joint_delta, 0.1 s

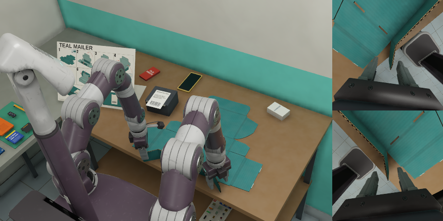R joints -13 41 34 89 -4 14 135, 437 -107 59, 4 -1 -100, 87 -48 4, 54. L joints 6 44 24 102 3 8 116, 423 228 60, 4 0 -100, -82 -58 -3, 53. Torso joints 780. Base. Camera -349 -567 1311, 56 47 -69, 56 -82 -11

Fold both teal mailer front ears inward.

R501501500499503498508466 L496500503504488488528467 B500500500
